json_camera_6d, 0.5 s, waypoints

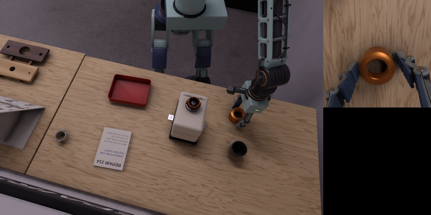R 305 29 869, -3 42 90, -2 -91 42, 72. Base. Camera 820, 3 -42 -91
{"arm": {"position": [0.305, 0.029, 0.869], "rotation": [-0.999, 0.004, -0.033, -0.017, -0.905, 0.424], "gripper": 0.072}, "base": [0.000, 0.000, 0.000]}

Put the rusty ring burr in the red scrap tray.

{"arm": {"position": [0.282, -0.017, 0.772], "rotation": [-0.910, -0.355, 0.215, 0.415, -0.772, 0.482], "gripper": 0.072}, "base": [0.000, 0.000, 0.000]}
